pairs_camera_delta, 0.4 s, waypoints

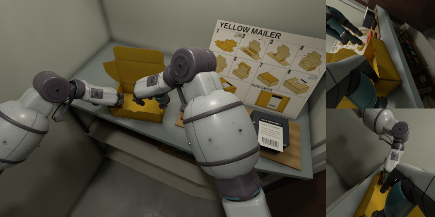R -41 -17 609, 2 38 93, -98 -15 9, 32, tips 21 22 153, 22 95 155, 9 55 93. L -209 -35 723, 3 3 100, -100 -2 3, 11, tips 21 -36 153, 23 -81 154, 8 -53 92. Base. Camera 1463, -1 -59 -81

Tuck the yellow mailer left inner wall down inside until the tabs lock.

R: position x=+103 y=-9 z=+8 rotation rx=+4.0 ry=+2.0 rz=+1.1 grip=+9 thumb thumb_x=+0 thumb_y=-8 thumb_z=+0 index index_x=-1 index_y=+7 index_z=-1 middle middle_x=+0 middle_y=+0 middle_z=+0 | L: position x=+0 y=-3 z=+0 rotation rx=-0.3 ry=+1.3 rz=+2.8 grip=+7 thumb thumb_x=+0 thumb_y=+4 thumb_z=+1 index index_x=-1 index_y=-4 index_z=+1 middle middle_x=+0 middle_y=-1 middle_z=+4 | base forward=+0 left=+0 turn_left=+0.0
